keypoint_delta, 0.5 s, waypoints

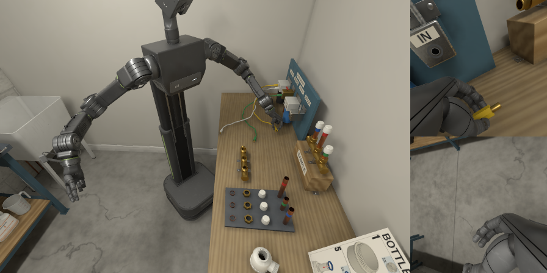R -510 606 379, 52 32 -79, -48 88 4, 33, tips 13 16 104, 20 62 105, 6 62 105, -8 34 56, -18 33 50. L 429 818 977, -7 95 -29, -100 -5 7, 12, tips 13 -29 103, 21 -53 104, 7 -54 104, -9 -35 47, -18 -35 43. Base. Camera 1723, -3 66 75, 100 5 0

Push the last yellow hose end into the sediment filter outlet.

R500500500502496501497504501t500499500i500501500m500500500r499500500l500500500 L494449565499479456472488472t505471485i497515495m498515493r500500500l500500500
